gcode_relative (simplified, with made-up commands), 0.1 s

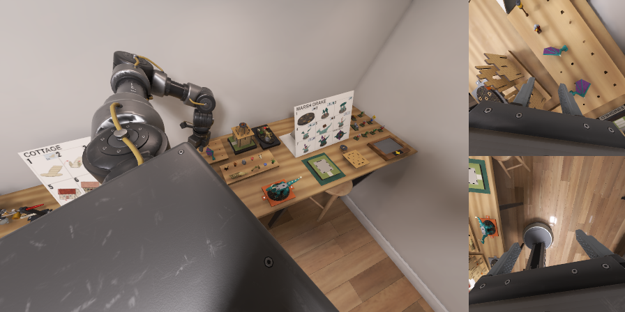R 513 -279 449, 0 0 -100, 0 -100 0, 110. L 269 560 139, -27 9 -96, 91 34 -23, 48. Base. Head 50 53. Camera 97 58 760, 39 47 -80, 77 -64 0

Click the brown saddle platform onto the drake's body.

T2 G91 G1 X-16.3 Y24.3 Z-1.8 A2.3 B0.2 C7.5 S47.6
